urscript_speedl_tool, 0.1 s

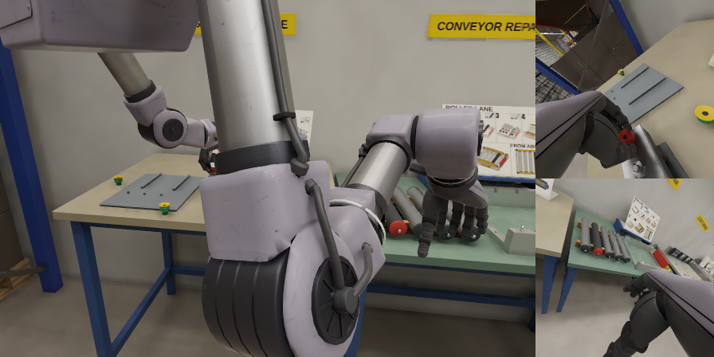R 301 278 495, 0 100 0, 71 0 71, 96, tips 15 -12 123, 26 105 124, 5 106 125, -16 106 122, -40 102 103. L -175 339 1054, 0 100 0, 100 0 -10, 19, tips 15 -29 124, 22 -63 126, 5 -63 126, -11 -40 63, -27 -38 57. Base. Camera 444, 1 33 94, 100 -2 0

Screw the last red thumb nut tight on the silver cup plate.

speedl(in_tool([0.000, 0.000, 0.000, 0.00, 0.00, 0.00]), a=5) # right
rq_move(0) # right
set_thumb([0.000, 0.000, 0.000]) # right
set_index([0.000, 0.000, 0.000]) # right
set_middle([0.000, 0.000, 0.000]) # right
set_ring([0.000, 0.000, 0.000]) # right
set_little([0.000, 0.000, 0.000]) # right
speedl(in_tool([0.000, 0.000, 0.000, 0.03, -0.03, 2.04]), a=5) # left
rq_move(245) # left
set_thumb([0.000, -0.009, 0.000]) # left
set_index([0.000, 0.022, -0.010]) # left
set_middle([0.000, 0.010, 0.000]) # left
set_ring([0.000, 0.000, -0.013]) # left
set_little([-0.001, 0.000, -0.014]) # left
set_base([0.000, 0.000, 0.00])
